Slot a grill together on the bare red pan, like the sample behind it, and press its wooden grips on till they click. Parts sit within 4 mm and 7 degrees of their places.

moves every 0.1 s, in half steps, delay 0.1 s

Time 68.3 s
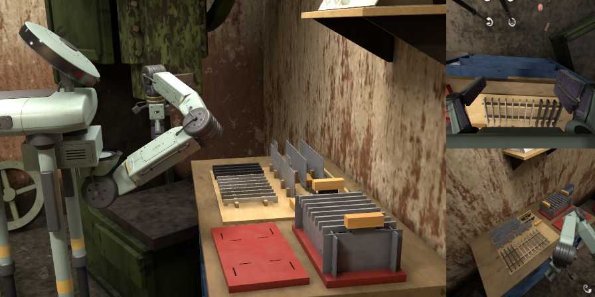C515 R439605671500600500484500599120e484577599

hold
R500494500
R500480500e500482500
R500466500e500464500
R500460500e502456500
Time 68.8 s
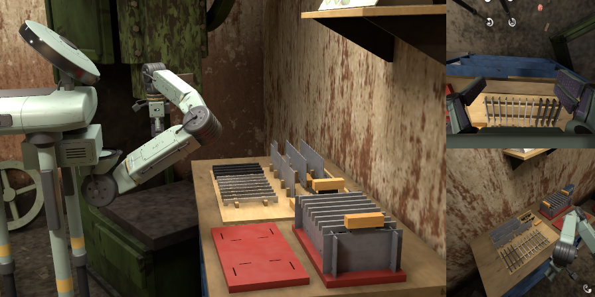C515 R439602671500600500484500599120e483576599

R500468500e502466500
R500484500e500482500
hold
hold
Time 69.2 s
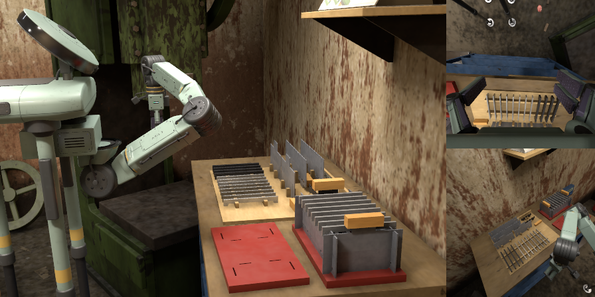C515 R439597671500600500484500599120e484568599

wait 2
B501501499
B504505494
B510512486
B517519478
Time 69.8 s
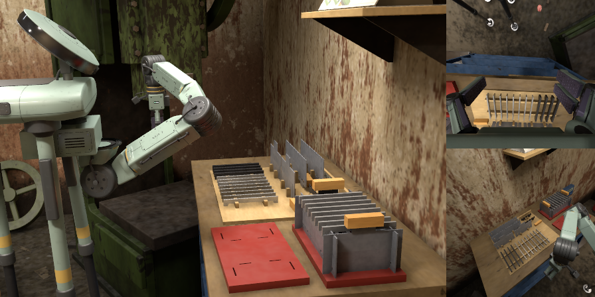C515 R440597671500600500484500599120e484568599

B523525470
B527531463
B531535458
B534537455
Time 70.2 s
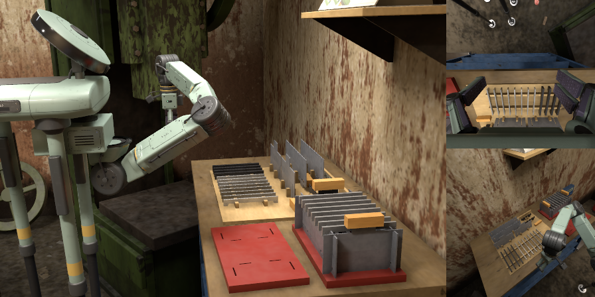C515 R454597674500600500493500600120e492568599

B535538454
B535539453
B534538455
B532536457
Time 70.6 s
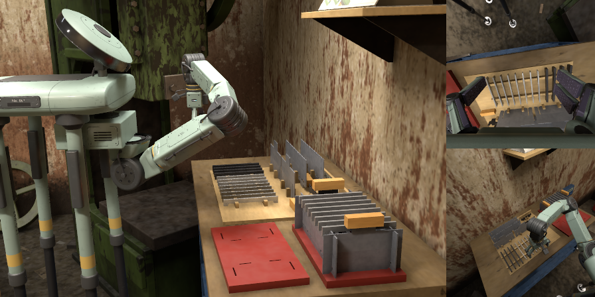C515 R477597678500600500506500600120e504569598

B529532461
B524527467
B519522474
B514515482
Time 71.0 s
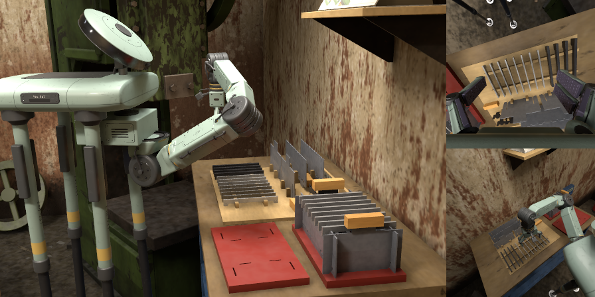C515 R497597678500600500518500598120e514569595

B508509489
hold
hold
hold
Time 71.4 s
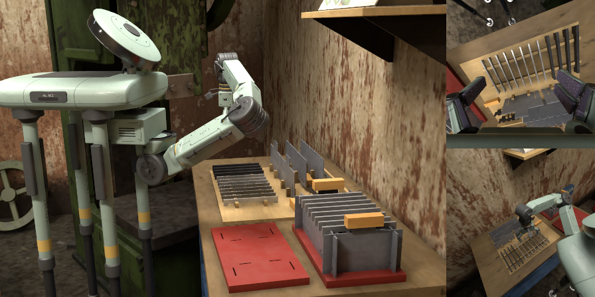C515 R503597677500600500522500598120e518569594

hold
hold
hold
R510502488500506500500
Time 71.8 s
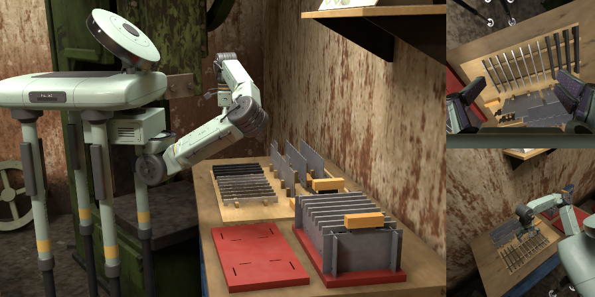C515 R503597677500600500521500598120e517568594

R524506472500514500460
R542512450500524500460
R557518432500532500460
R566522422500538500460
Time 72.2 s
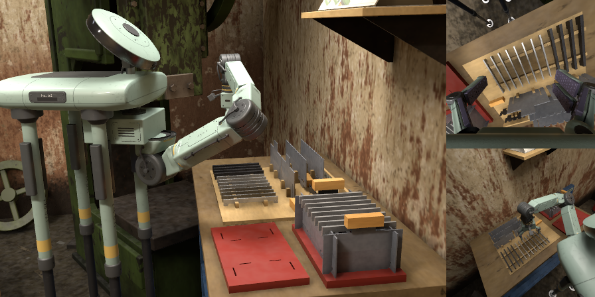C515 R507598672500600500531500595114e516571588

R568522421500540500460
R568522429500540500460
R572522437500540500460
R578522448498538498460
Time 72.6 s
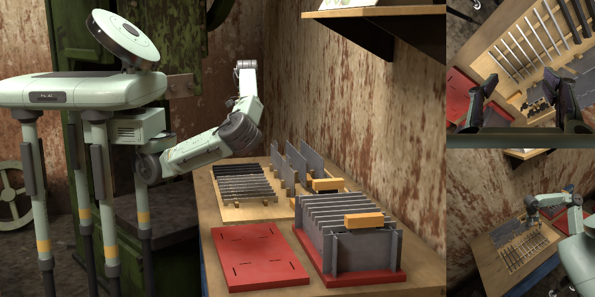C515 R524603654500600501560500580075e509579571

R581522459498538498460
R583520469500540498461
R587520474500540498500
R588520480500538498500
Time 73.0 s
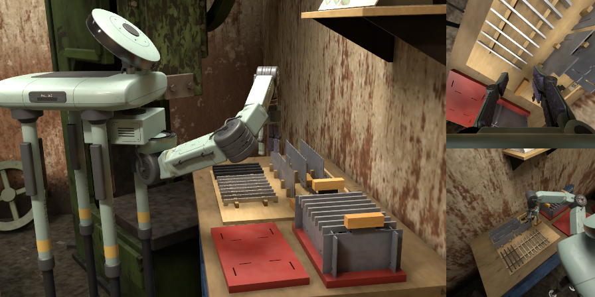C515 R541608645499600500580500560038e508581568

R589522484500538498500
R587526485500538498500
R589534484500540498500
R585550485500538498500
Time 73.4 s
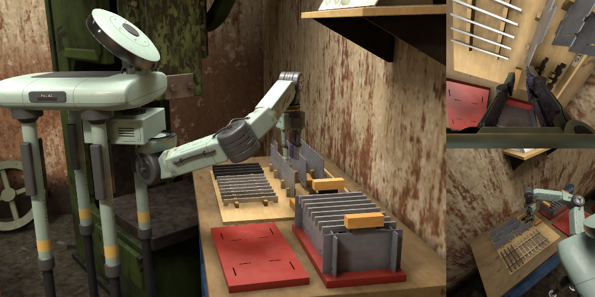C515 R557612642499600500592501538022e510581571

R583566486500536498500
R563578490500526498500
R540580495500516498500
R518562500500508498500
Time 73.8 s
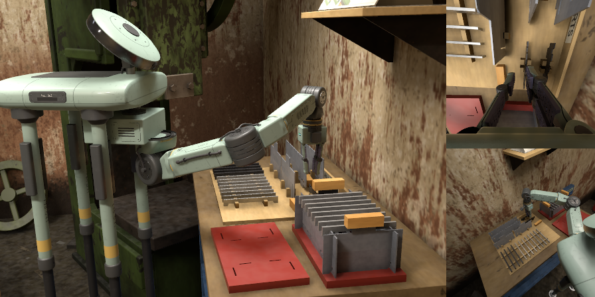C515 R573626638499600500599501514022e515586573

R504542501
R500520500
R500506500
hold
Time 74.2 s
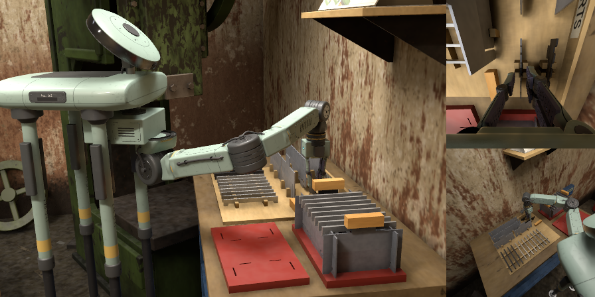C515 R576636638499600500599501510022e516591573

hold
hold
R500516502
R500530502
R500536500
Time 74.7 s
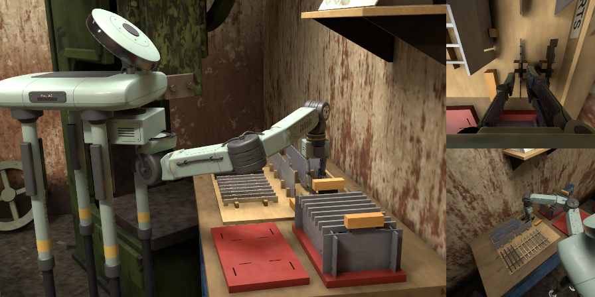C515 R576638638500600500599500511022e516592572

R500530500
R500516500
hold
R500500500
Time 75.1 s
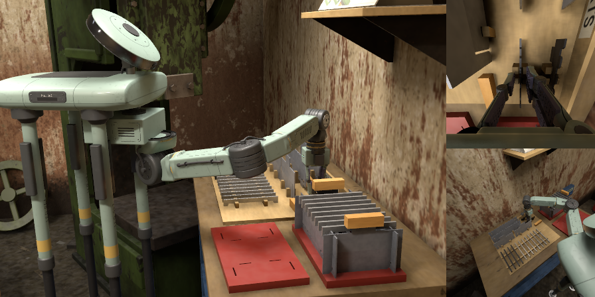C515 R576643638500600500599500511022e516594572

R500500500500500500478
hold
hold
hold
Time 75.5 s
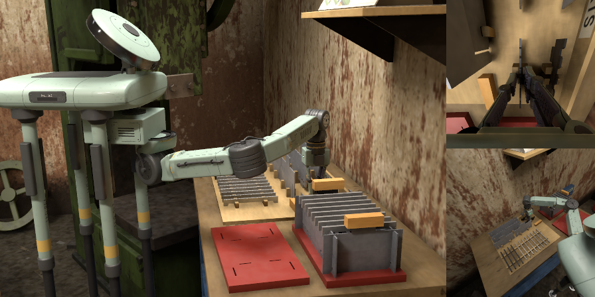C515 R576643638500600500599500511007e516594572

hold
hold
hold
hold
